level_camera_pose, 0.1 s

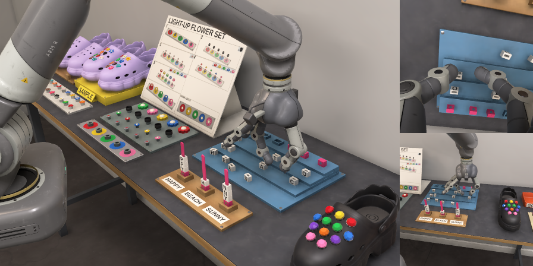R 131 578 974, -1 100 0, -68 -1 74, 24, tips 0 -25 175, 30 125 157, 0 22 178, -30 124 157. Base. Camera 666, -3 45 89, 100 7 0
R533644493499600500432499574024t500500500i500500500m500500500r500500500 B500500500

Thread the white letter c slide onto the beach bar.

R541650497500600500431500572023
